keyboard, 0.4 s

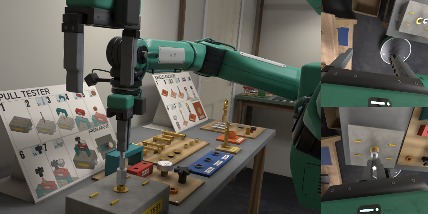R -71 232 763, 0 100 0, 21 0 98, 11. L -77 54 487, 0 100 0, 46 0 89, 110. Camera 403, 1 18 98, 100 -6 0

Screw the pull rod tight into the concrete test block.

R> e35 x11
